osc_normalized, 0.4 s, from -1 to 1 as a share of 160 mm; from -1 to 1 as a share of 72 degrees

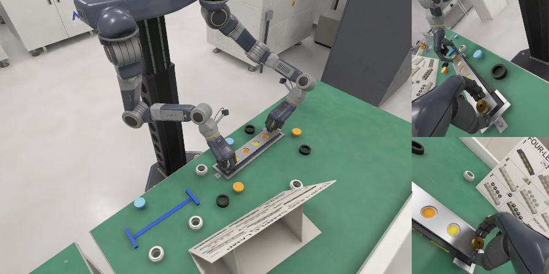R 422 -56 49, -1 0 -100, 100 4 -1, 34, tips 15 22 125, 24 71 125, 6 72 126, -10 40 66, -22 40 59. L 422 260 48, 0 0 -100, 21 98 0, 35, tips 15 -22 124, 24 -71 125, 6 -72 125, -10 -40 66, -21 -39 60. Base. Camera 891 -544 906, -53 45 -72, 67 75 -3

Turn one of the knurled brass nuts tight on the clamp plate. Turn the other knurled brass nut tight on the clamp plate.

[0.001, -0.003, -0.001, 0.001, 0.001, 0.534, 0.28, 0.000, 0.000, 0.000, 0.000, 0.000, 0.000, 0.000, 0.000, 0.000, 0.000, 0.000, 0.000, 0.007, -0.007, 0.007, -0.003, 0.001, -0.004, 0.005, 0.008, 0.540, 0.27, 0.000, 0.000, 0.000, 0.000, 0.000, 0.000, 0.000, 0.000, 0.000, 0.000, 0.000, 0.000, 0.000, 0.000, 0.000, 0.000, 0.000, 0.000]
